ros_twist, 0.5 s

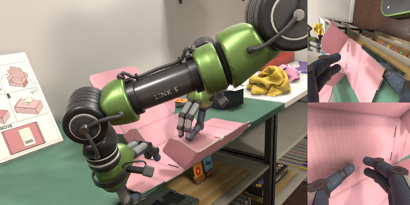R 499 14 846, 15 55 -82, 8 82 57, 15, tips 0 -16 145, 12 16 147, -12 16 147. L 476 282 851, -5 -85 -53, 3 53 -85, 66, tips 0 43 145, 12 -41 146, -12 -41 147. Base. Camera 112 851 1189, 49 -83 -26, -87 -49 -6

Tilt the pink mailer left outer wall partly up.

right_twist: {linear: {x: 0.000, y: 0.000, z: 0.000}, angular: {x: 0.00, y: 0.00, z: 0.00}}
right_gripper: {position: 0.049}
right_thumb: {thumb_x: 0.000, thumb_y: 0.000, thumb_z: 0.000}
right_index: {index_x: 0.000, index_y: 0.000, index_z: 0.000}
right_middle: {middle_x: 0.000, middle_y: 0.000, middle_z: 0.000}
left_twist: {linear: {x: 0.020, y: -0.055, z: 0.134}, angular: {x: -0.24, y: 0.01, z: 0.00}}
left_gripper: {position: 0.067}
left_thumb: {thumb_x: 0.000, thumb_y: 0.000, thumb_z: 0.000}
left_index: {index_x: 0.000, index_y: 0.000, index_z: 0.000}
left_middle: {middle_x: 0.000, middle_y: 0.000, middle_z: 0.000}
cmd_vel: {linear: {x: 0.000, y: 0.000}, angular: {z: 0.000}}
